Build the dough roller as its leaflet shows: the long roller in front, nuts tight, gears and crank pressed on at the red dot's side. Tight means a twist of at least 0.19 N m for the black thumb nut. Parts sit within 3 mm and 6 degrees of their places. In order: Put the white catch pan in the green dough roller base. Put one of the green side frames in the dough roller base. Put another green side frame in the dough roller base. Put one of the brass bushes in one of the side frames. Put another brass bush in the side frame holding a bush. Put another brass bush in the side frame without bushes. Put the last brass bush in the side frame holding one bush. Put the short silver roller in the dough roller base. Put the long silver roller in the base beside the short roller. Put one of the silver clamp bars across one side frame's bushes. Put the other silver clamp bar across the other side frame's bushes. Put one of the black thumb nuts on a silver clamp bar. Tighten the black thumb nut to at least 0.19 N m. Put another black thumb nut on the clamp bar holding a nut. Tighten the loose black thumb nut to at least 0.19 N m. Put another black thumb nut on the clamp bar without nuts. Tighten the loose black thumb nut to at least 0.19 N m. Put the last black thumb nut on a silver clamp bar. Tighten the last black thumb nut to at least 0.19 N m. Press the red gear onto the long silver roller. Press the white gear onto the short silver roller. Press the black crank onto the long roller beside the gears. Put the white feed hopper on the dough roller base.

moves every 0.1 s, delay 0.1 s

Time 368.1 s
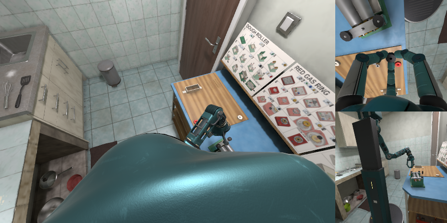C562 R569684310499600500407499537018t500482652i515509651m485509651e512640268

R515494471499496500500i488489493m512489493
R517494469500496500500i488488493m512489493
R518496467500496500500i488488493m512489493
R518498466500496500500i488488492m512489493
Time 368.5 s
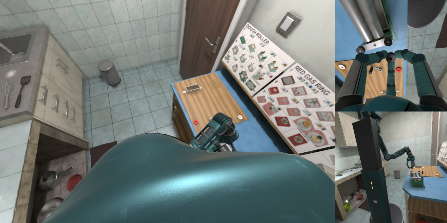C562 R576682297500600500405500532018t500482652i515509652m485509651e512641262

R518500468500496499500i488488492m512489493
R516502470500496499500i488488492m512489493
R515503472499496500500i488488492m512489493
R515502472499497500500i488488492m512489493
